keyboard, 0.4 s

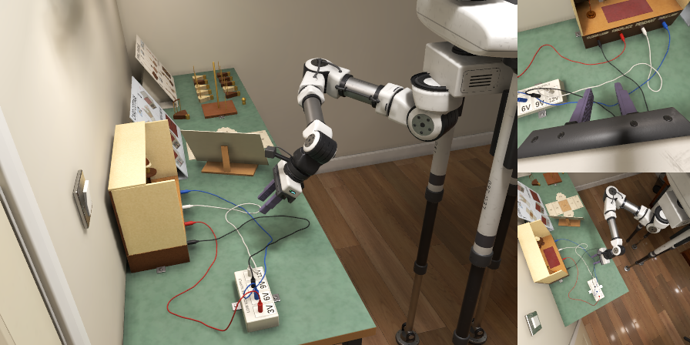R -33 710 1018, -66 75 6, -7 -14 99, 39. Base. Camera 1680, -3 52 86, 100 7 0

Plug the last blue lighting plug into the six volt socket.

> a31 r18 w101 i5 e5 l4
